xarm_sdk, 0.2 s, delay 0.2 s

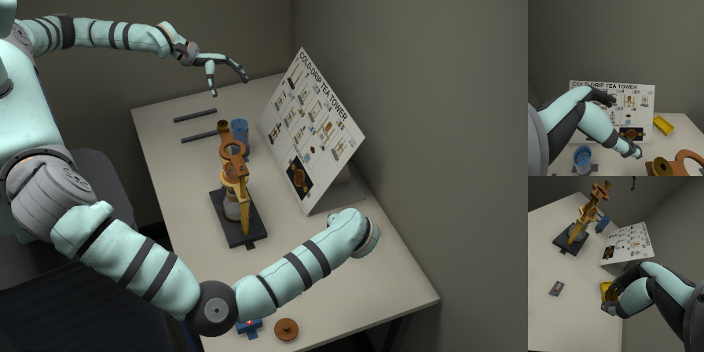R 514 -338 1021, 0 0 -100, 45 89 0, 20, tips 13 21 104, 17 54 106, 3 54 106. L 502 154 1110, 13 -75 -64, -98 -17 0, 81, tips 13 9 103, 17 -88 105, 3 -88 105. Base. Camera 76 -880 2012, 30 59 -75, 89 -46 -1
right.set_servo_cartesian([513.6, -338.4, 1020.6, 179.9, 0.2, 153.1])
right.set_gripper_position(214)
right.move_thumb(12.9, 21.1, 104.4)
right.move_index(17.2, 53.7, 106.2)
right.move_middle(2.8, 54.2, 105.6)
left.set_servo_cartesian([502.4, 153.8, 1110.0, 179.8, -50.0, -79.8])
left.set_gripper_position(850)
left.move_thumb(12.7, 8.8, 103.2)
left.move_index(17.5, -87.5, 104.7)
left.move_middle(3.0, -88.0, 105.1)
base.move(0.0, 0.0, 0.0)

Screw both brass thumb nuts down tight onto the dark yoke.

right.set_servo_cartesian([513.2, -338.3, 1021.6, 179.8, 0.2, 153.1])
right.set_gripper_position(55)
right.move_thumb(15.7, 41.6, 97.8)
right.move_index(16.5, 38.1, 100.9)
right.move_middle(3.2, 48.7, 103.9)
left.set_servo_cartesian([501.5, 153.7, 1110.8, 179.9, -50.0, -79.9])
left.move_thumb(12.8, 9.4, 103.2)
left.move_index(17.4, -87.7, 105.2)
left.move_middle(3.1, -88.2, 105.1)
base.move(14.0, -3.0, -7.2)
